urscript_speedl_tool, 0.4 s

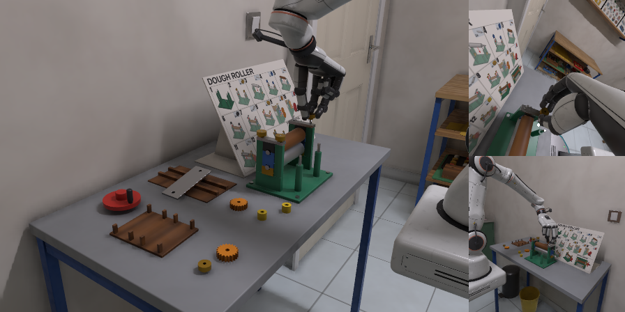R 209 313 1092, 0 100 1, 73 -1 69, 15, tips 22 49 176, 34 85 177, 8 85 177, -15 61 79, -31 59 72. Base. Camera 496, 0 38 93, 100 -1 0

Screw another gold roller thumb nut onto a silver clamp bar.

speedl(in_tool([-0.002, -0.002, 0.014, 0.00, 0.00, 0.00]), a=5)
rq_move(255)
set_thumb([-0.002, 0.001, 0.000])
set_index([0.000, 0.000, 0.000])
set_middle([0.002, 0.002, 0.002])
set_ring([0.000, 0.000, 0.000])
set_little([0.000, 0.000, 0.000])
set_base([0.000, 0.000, 0.000])
